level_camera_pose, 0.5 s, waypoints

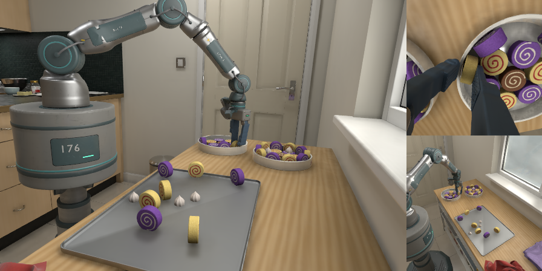R 147 286 1092, -1 100 0, -59 0 81, 26. Base. Camera 335, 1 23 97, 100 -3 0
R537571523499600500441500581026 B500500500

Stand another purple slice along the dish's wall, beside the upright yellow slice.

R536563522499600500442500582026
